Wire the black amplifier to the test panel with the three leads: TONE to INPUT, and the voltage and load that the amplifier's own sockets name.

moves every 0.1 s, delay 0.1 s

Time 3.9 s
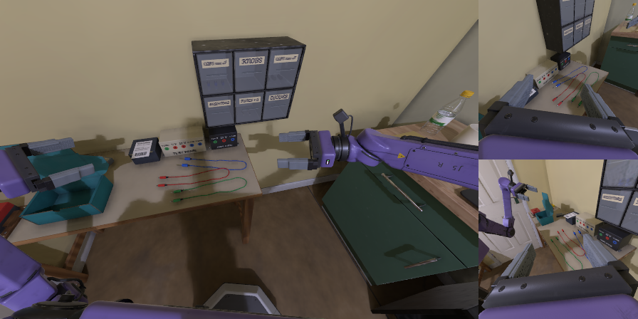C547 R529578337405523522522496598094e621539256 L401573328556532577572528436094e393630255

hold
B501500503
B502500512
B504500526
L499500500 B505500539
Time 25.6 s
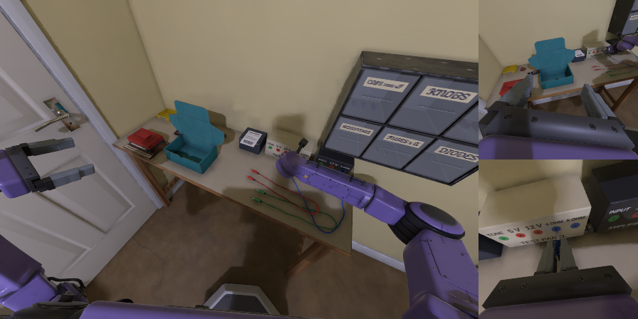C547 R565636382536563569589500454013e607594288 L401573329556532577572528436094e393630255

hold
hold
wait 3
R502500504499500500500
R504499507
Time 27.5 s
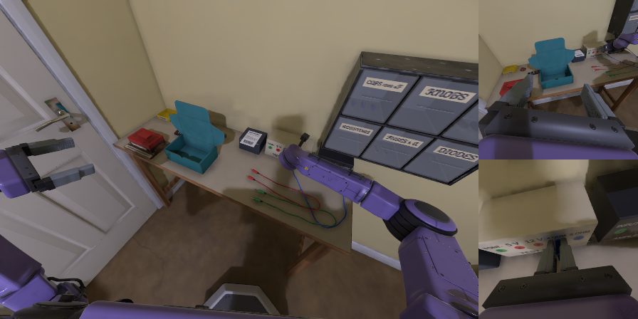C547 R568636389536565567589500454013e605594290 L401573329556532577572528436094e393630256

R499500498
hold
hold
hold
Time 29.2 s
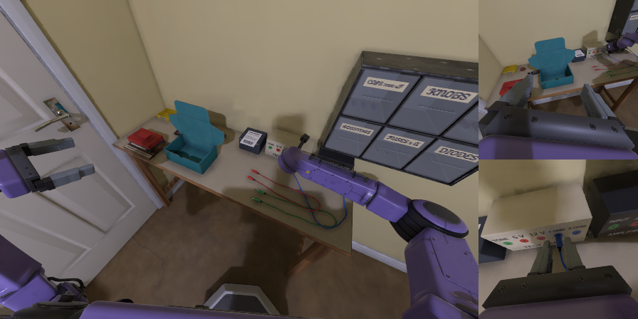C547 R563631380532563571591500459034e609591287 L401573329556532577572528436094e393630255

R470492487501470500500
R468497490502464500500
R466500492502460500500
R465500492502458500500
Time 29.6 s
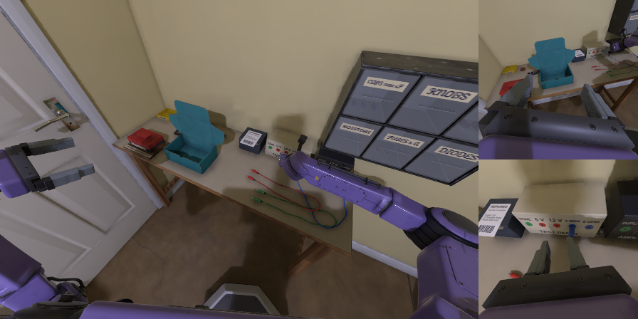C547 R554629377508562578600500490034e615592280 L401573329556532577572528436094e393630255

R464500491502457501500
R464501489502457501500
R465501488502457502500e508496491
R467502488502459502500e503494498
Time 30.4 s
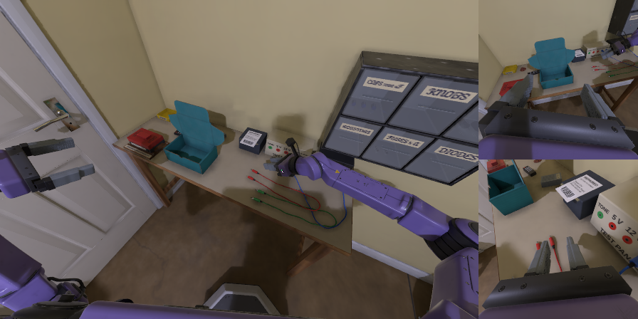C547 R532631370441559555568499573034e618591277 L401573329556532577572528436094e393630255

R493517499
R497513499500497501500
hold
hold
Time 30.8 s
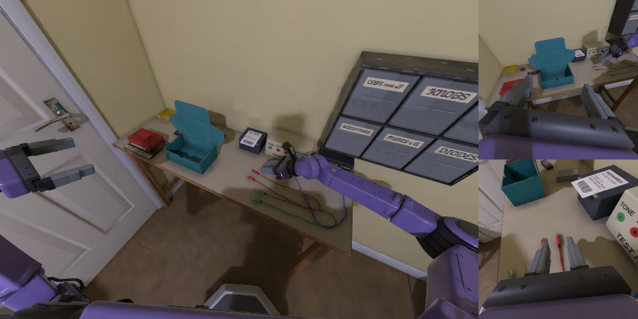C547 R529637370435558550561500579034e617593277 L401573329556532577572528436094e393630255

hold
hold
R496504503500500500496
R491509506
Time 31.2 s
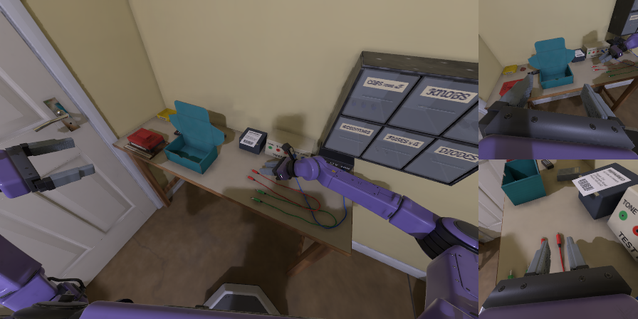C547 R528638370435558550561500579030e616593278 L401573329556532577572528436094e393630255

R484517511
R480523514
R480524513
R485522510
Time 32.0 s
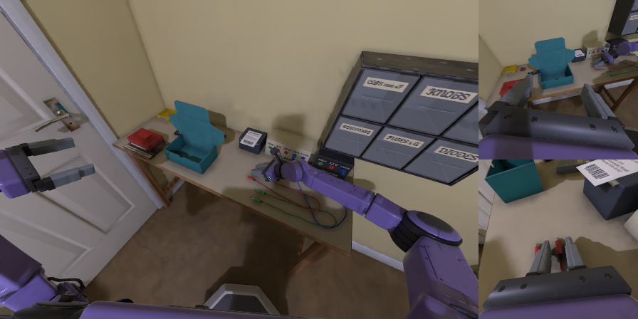C547 R520648376435558550561500579030e608599285 L401573329555532577572528436094e393630255

R500501500
hold
hold
hold
hold
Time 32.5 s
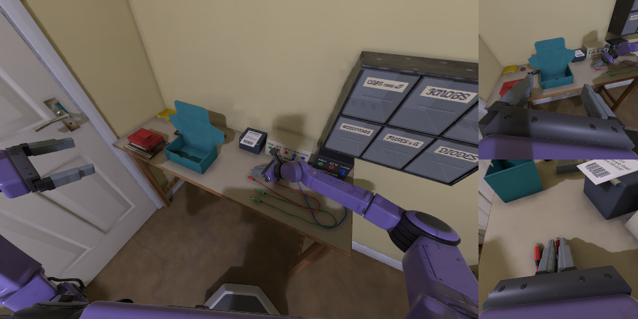C547 R520648376435558550561500579010e608599285 L401573329556532577572528436094e393630255

R500499500
R501496499
R502490499
R506482498500502500500
R512476496500505500500
R525474493500512500500
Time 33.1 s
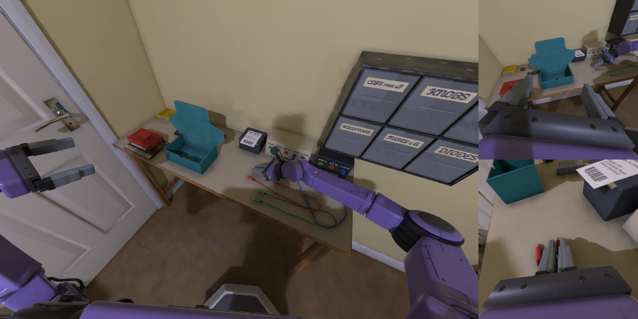C547 R522644375436558551563500578010e610596283 L401573329556532577572528436094e393630255

R540476490500520500500e529489474
R556480487500529500500e533493464
R568484485500536500500e532498458
R576487484501541500500e529499456
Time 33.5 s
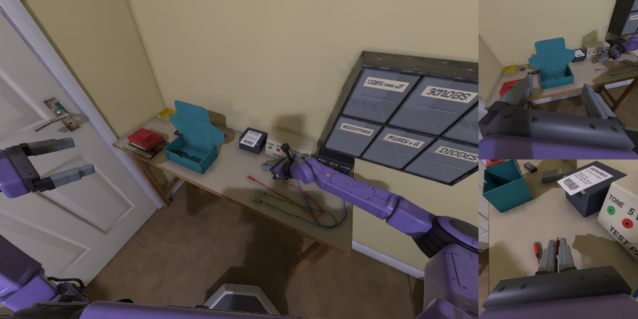C547 R535637372450558564579500561010e620593273 L401573329556532577572528436094e393630255

R580489483501543500500e525497458
R582491481501543500500e521493462
R583492480501543500500e517491467
R583494478500544500500
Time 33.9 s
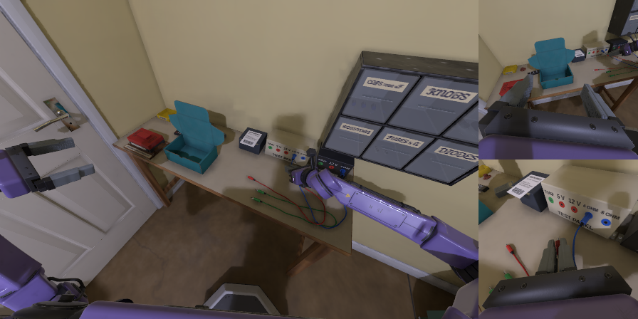C547 R565633364491557581599500511010e628591259 L401573329556532577572528436094e393630255

R582496478500543500500
R575499483500539500500
R566503490500533499500
R551508501499524499500
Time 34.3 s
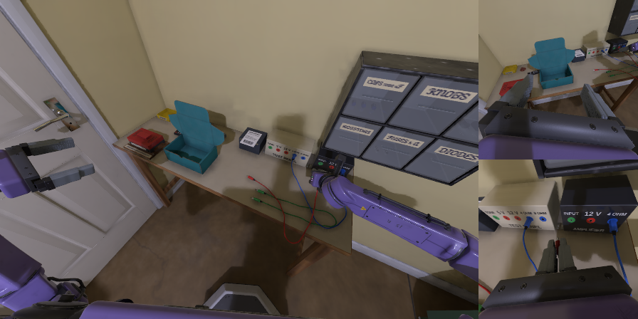C547 R588632358523557579596501471010e631588253 L401573329556532577572528436094e393630255

R537511509499515499500
R523510513499508500500
R513508512
R506505508500501500500
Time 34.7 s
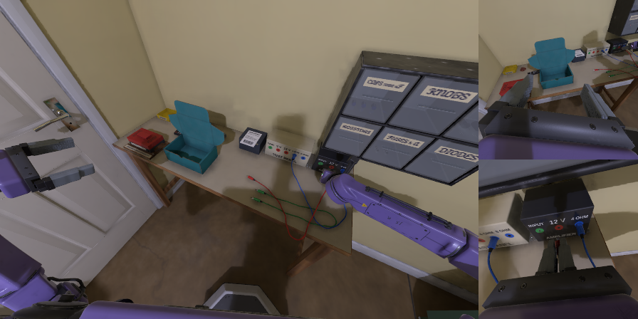C547 R601635361538558573589500454010e630589255 L401573328556532577572528436094e393630255

hold
hold
hold
R501500502
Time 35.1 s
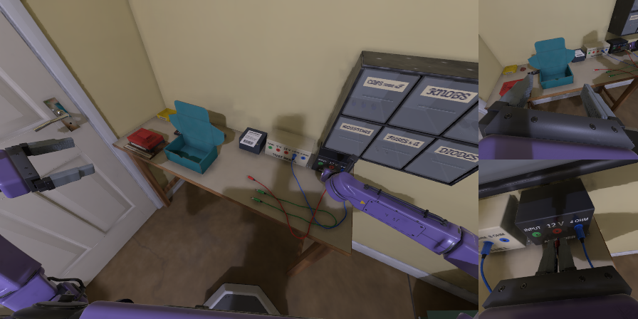C547 R601636362538557573589500454010e630589256 L401573329556532577572528436094e393630255

R503499505
R505499508
R506499510
R505500510
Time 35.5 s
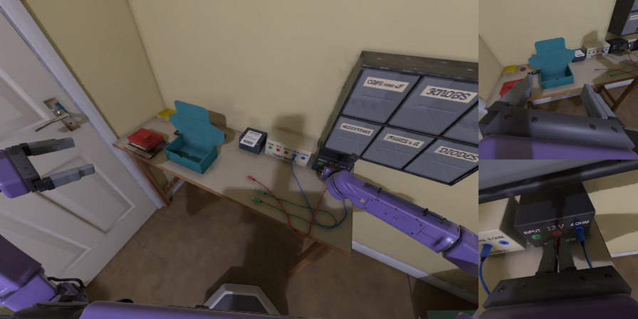C547 R603636364538557573589500454010e629589256 L401573329556532577572528436094e393630255

R505500509
R504500507
R503499506
R503499505
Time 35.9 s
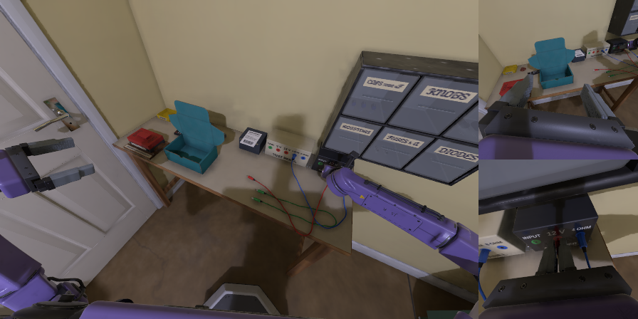C547 R604636367537558572589500454010e629590258 L401573329556532577572528436094e393630256

hold
hold
hold
R503499506e498506501
R505499509e498505502
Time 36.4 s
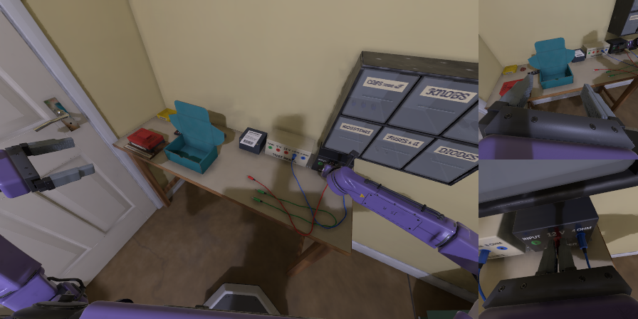C547 R604636367537558572589500454010e629590258 L401573329556532577572528436094e393630256

R506500511
R507500513
hold
R506499509
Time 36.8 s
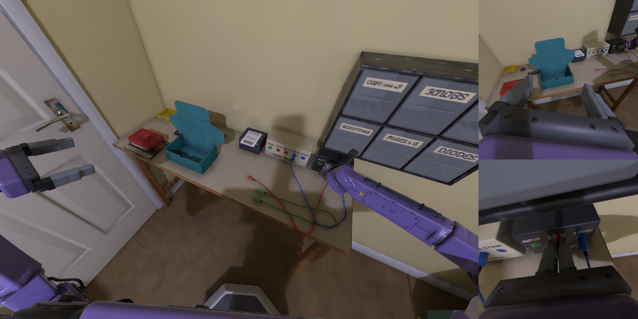C547 R605636369537559572589500454010e628591260 L401573329556532577572528436094e393630256

R505499510
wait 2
R502499504
R499499499
R499499498
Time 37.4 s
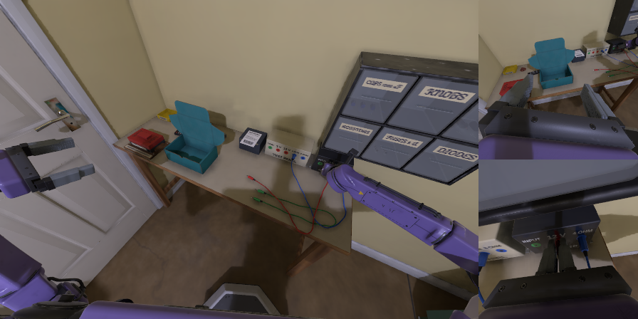C547 R605636368538559572589500454010e628591259 L401573329556532577572528436094e393630255

R499499497
R499499498
hold
hold
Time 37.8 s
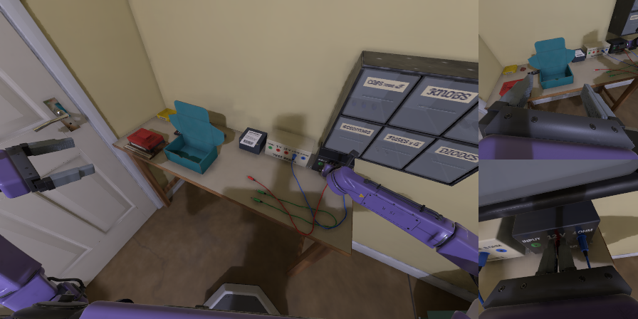C547 R605636368538557573589500454010e628591258 L401573328556532577572528436094e393630255

R499499498500500500517
hold
hold
hold
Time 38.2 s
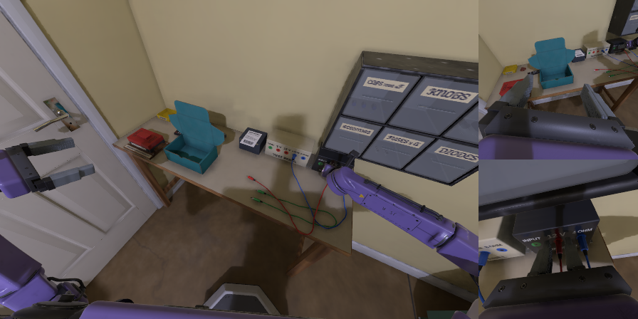C547 R604636367538557573589500454027e629591258 L401573329556532577572528436094e393630255

hold
hold
R499500499
R497498496
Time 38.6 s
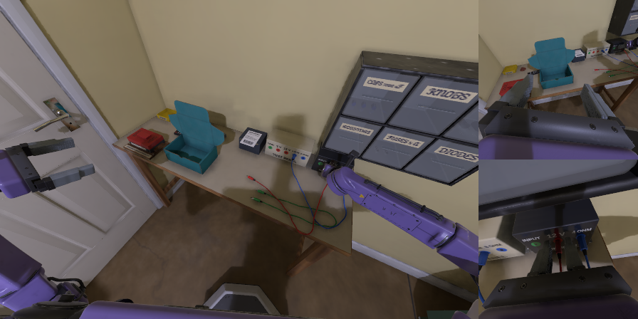C547 R604636367538557573589500454027e628591258 L401573329556532577572528436094e393630255

R495497491
R489494484500498500500
R481492479500496500507
R468490479499489500500
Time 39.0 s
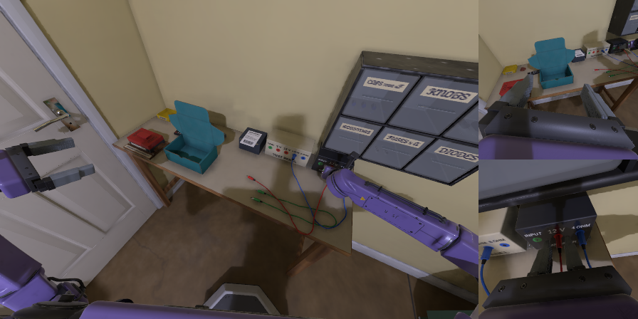C547 R601634363536557573590500456034e630589255 L401573329556532577572528436094e393630255

R455491483498482500500
R442493491498472500500
R431495497497465501500
R425496501497460501500e498503505
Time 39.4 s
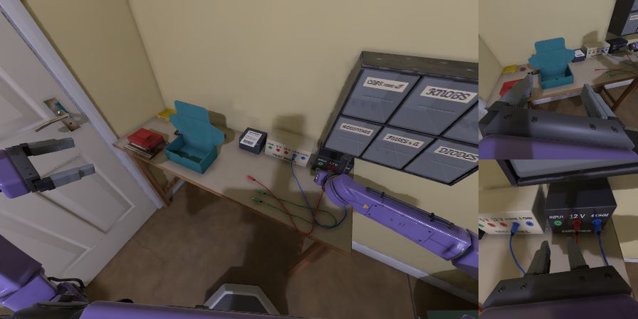C547 R583632359516559579598499481034e631588254 L401573329556532577572528436094e393630255

R422496502497458501500e494507512
R421496502497457500500
R421496501497457500500
R422496501498457500500
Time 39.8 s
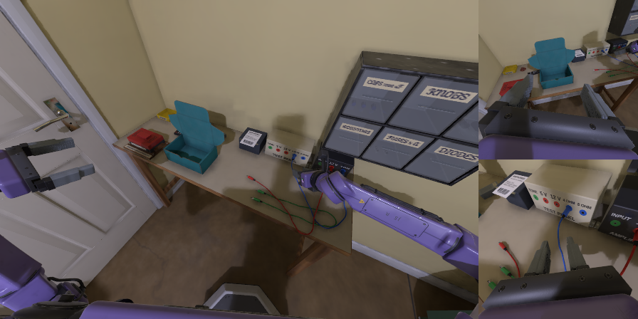C547 R557631360478563575596499529034e628590259 L401573329555532577572528436094e393630255

R423497500498457499500
R428501499498460499500
R435505498498464499500e476506537
R450511498499472500500
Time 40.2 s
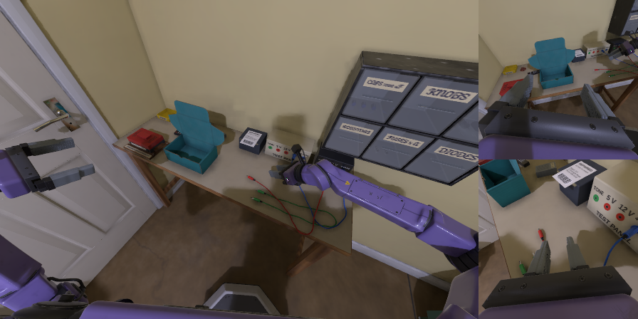C547 R533631360448565555572499569034e622590271 L401573329555532577572528436094e393630255

R464515499499480500500
R480517500500488500500
R490515500
R497510500500498500500
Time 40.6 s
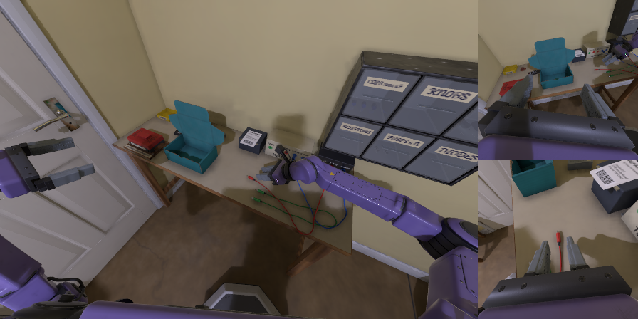C547 R523636360439566544558500581034e617593277 L401573329555532577572528436094e393630255

hold
hold
hold
R496504503500501500496
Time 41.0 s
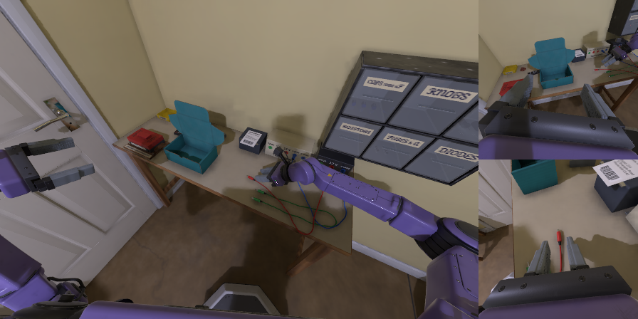C547 R523637360439566544558500581034e617593277 L401573329556532577572528436094e393630255

R491509506
R485517511500502500500
R481522514500503500500
R481524514500503500500
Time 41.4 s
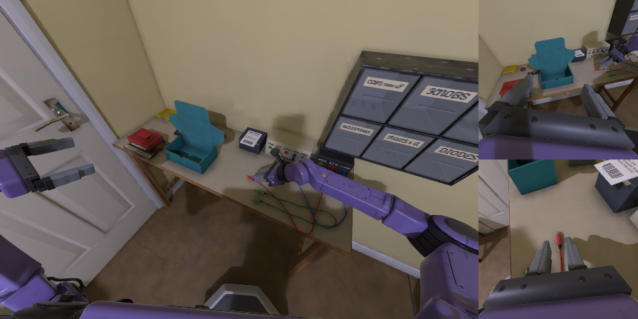C547 R519642363440566545560500580030e613596281 L401573329555532577572528436094e393630255

R485521511
R491515507
R495510503500501500500
hold
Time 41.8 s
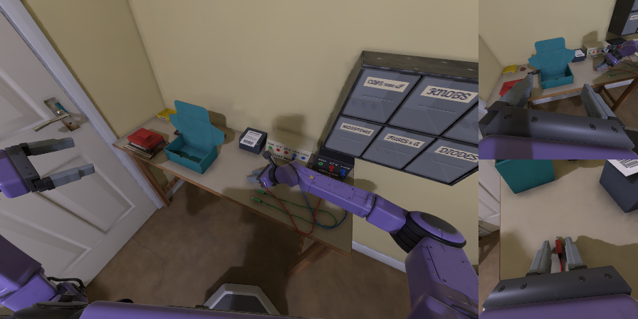C547 R515648366440566546561500579030e608599284 L401573329555532577572528436094e393630255

R499503500500501500470
hold
hold
R500500500
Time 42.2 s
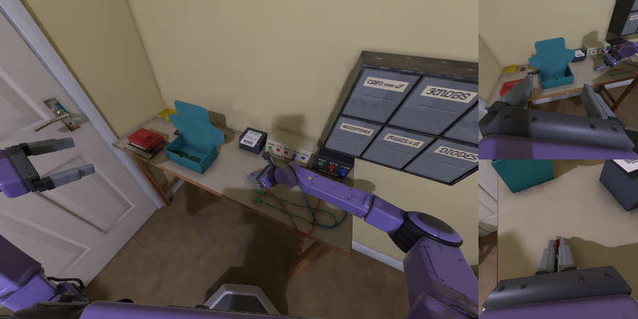C547 R515648366441566547562500579010e608599284 L401573329556532577572528436094e393630255

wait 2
R500499500
R501496499
R501490499
R504482499500502500500
R507476501500505500500
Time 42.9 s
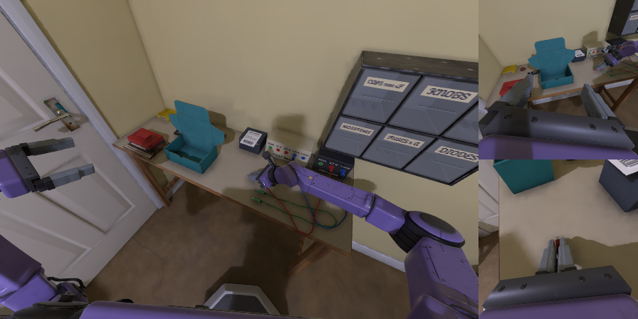C547 R515646366441566547562500578010e609598284 L401573329556532577572528436094e393630255

R513473504500512501500e509494494
R519475507500520500500
R526480511500529500500
R532485514500536500500
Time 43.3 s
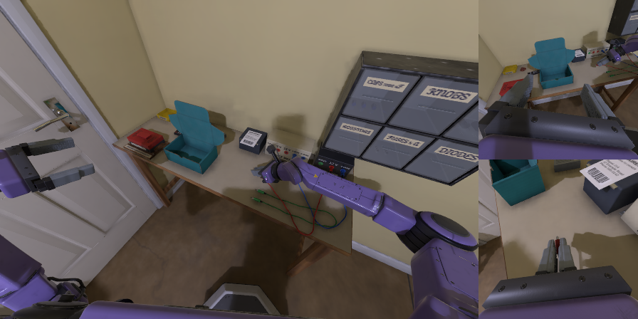C547 R521638368451566557576500565010e612596282 L401573329556532577572528436094e393630255

R535488516500540500500
R537490517501543500500
R537491516501544500500e488501511
R537492515501544500500e484499515
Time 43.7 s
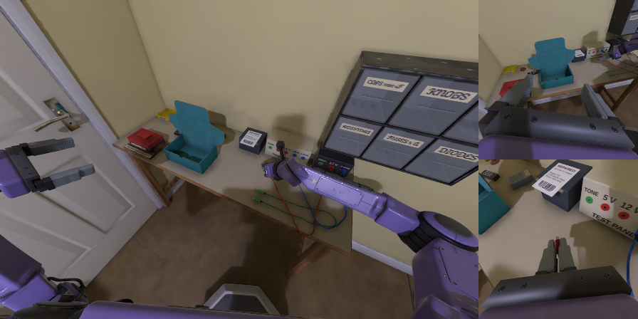C547 R535634374487566574599501517010e611596283 L401573329556532577572528436094e393630255

R538493513500543500500e481496518
R538495513500542499500e478492521
R536498514500538499500e477493520
R532502516500533499500
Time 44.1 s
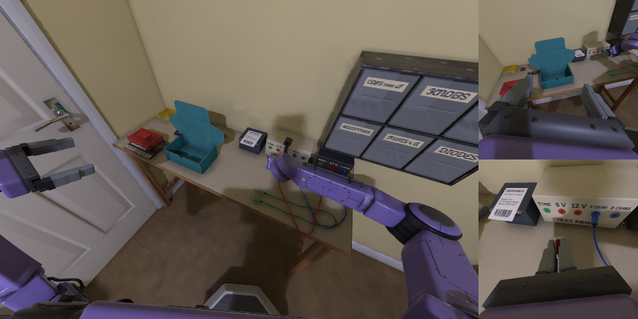C547 R546632377519566573597501475010e605594289 L401573329555532577572528436094e393630255

R527507519500524499500
R521509520500515500500
R515509519500507500500
R510508514
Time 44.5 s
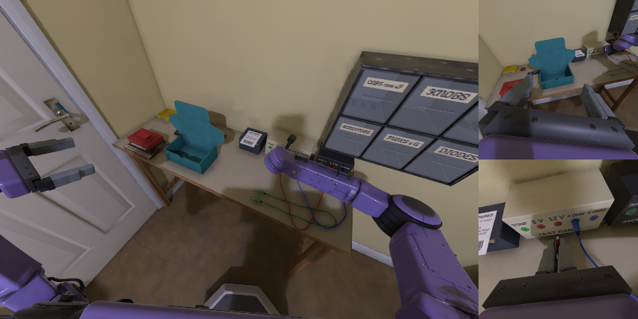C547 R554635384535566567589500454010e599594293 L401573328555532577572528436094e393630255

R505505508
hold
hold
hold
R502500503
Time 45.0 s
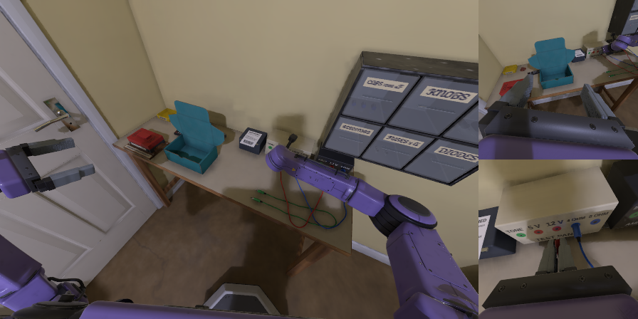C547 R555636386535566567589500454010e598595293 L401573329556532577572528436094e393630255

R504500506500500499500
R505500509
R506499511
R506499511
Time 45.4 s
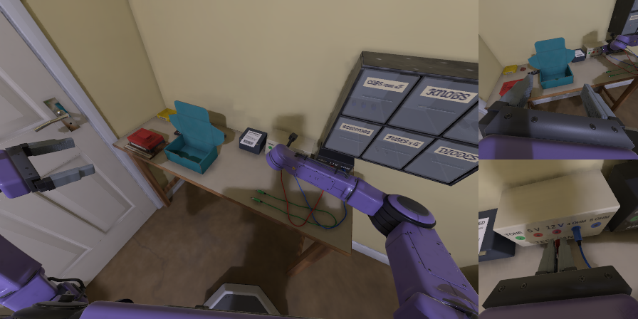C547 R557636388535565567589500454010e598595293 L401573329556532577572528436094e393630255

R506499510
R504500508
R504500507
hold
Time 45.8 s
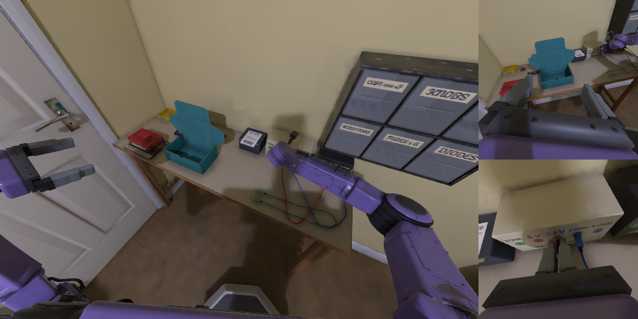C547 R558636391535566566589500454010e597595294 L401573329556532577572528436094e393630256

hold
hold
R504500507
R505500510
R507500513
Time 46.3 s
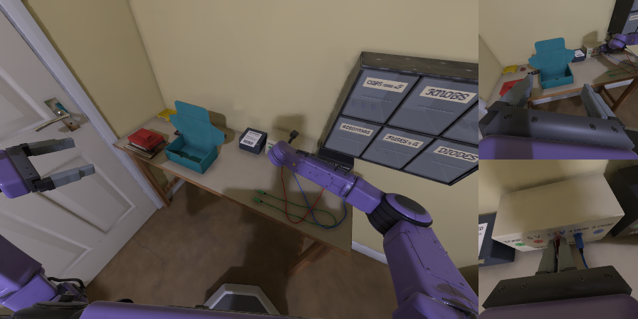C547 R558636392535566566589499454010e597595295 L401573329556532577572528436094e393630256

R508500514
R506500511
hold
hold
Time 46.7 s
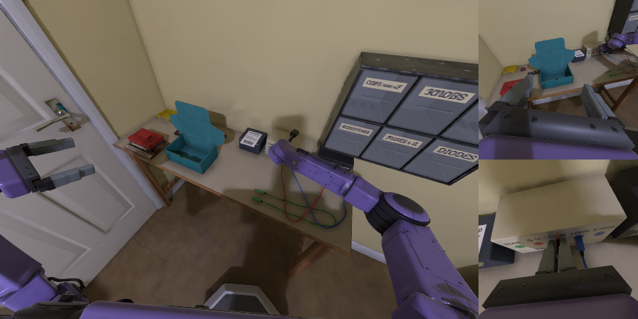C547 R559636393535567565589499454010e596595296 L401573329556532577572528436094e393630256

hold
R503499505
R500499499
R500499498
hold
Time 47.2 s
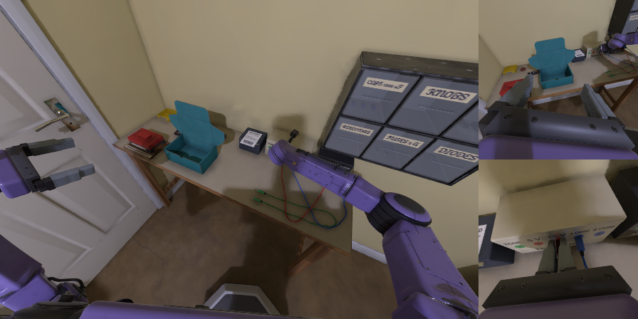C547 R558636392535566567589500454010e596594294 L401573328556533577572528436094e393630255

hold
hold
R499499499
hold
hold
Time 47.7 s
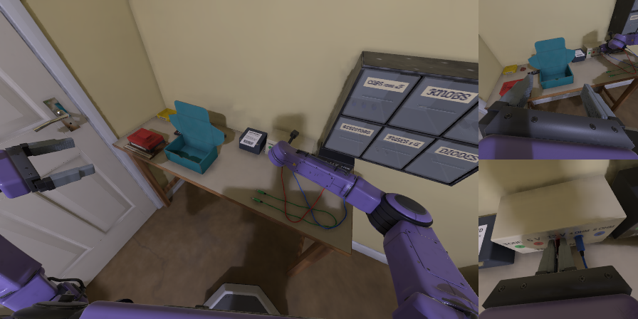C547 R558636392535565567589500454010e597595294 L401573328556532577572528436094e393630255

R499499499500500500517
hold
hold
hold
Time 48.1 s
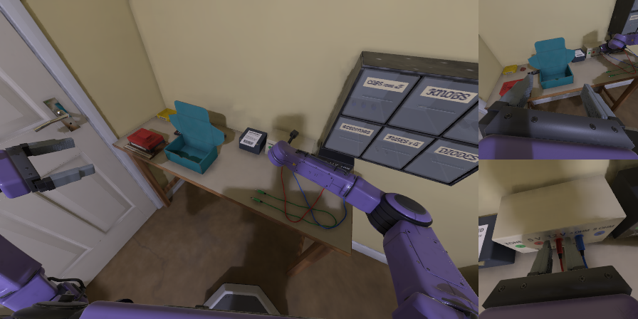C547 R558636392535565567589500454027e597595294 L401573329556532577572528436094e393630255

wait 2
R500499497
R498498493
R494496486500499500500
R489493479500498500500
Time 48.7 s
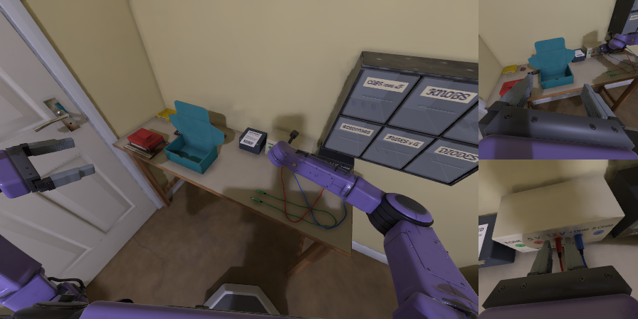C547 R557636390535565567589500454027e598594294 L401573329556532577572528436094e393630255

R485491473500494500507
R483490469500487500500e522499486
R482492467499479500500e529502479
R483494467499470500500e535504471
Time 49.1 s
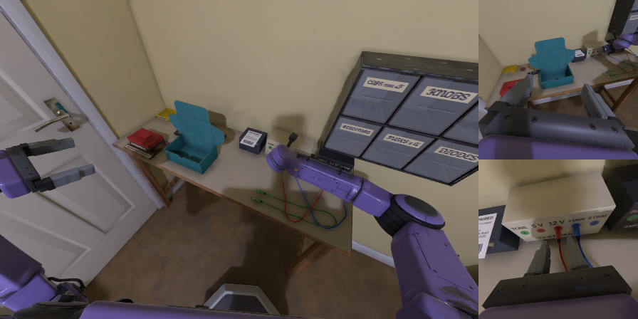C547 R553633382529565570593500462034e604593290 L401573329556532577572528436094e393630255

R483495468499464500500
R482496468499461500500
R481497467500460501500
R481497466500459501500
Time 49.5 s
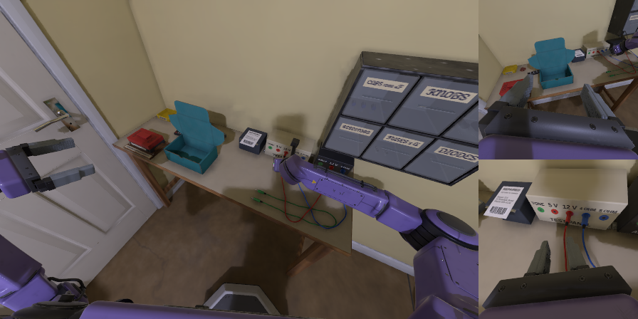C547 R546631369495566575600499507034e616594278 L401573329556532577572528436094e393630255

R482497466500459501500
R482497465499458501500
R483498464499459501500e518491474
R483497463499459501500
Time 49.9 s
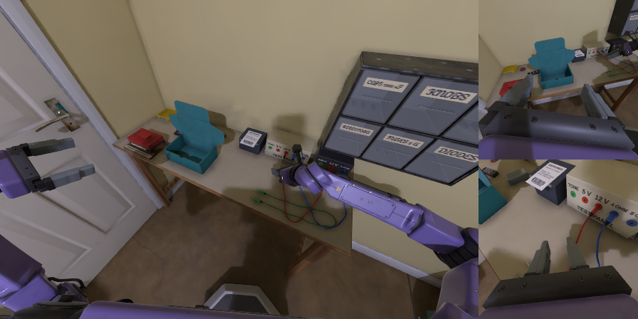C547 R540631358461567563585499552034e624590268 L401573329556532577572528436094e393630255

R485499464500460501500
R486501467500463501500
R489507472500469501500
R492513479500477501500
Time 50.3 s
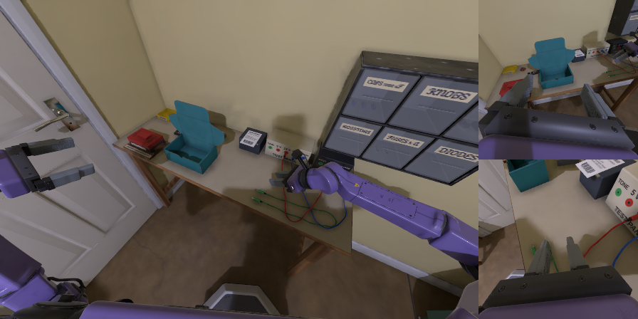C547 R535631347440567544559500581034e627588263 L401573329556532577572528436094e393630255

R495516487500486501500
R497516494500493500500
R499513498500497500500
hold
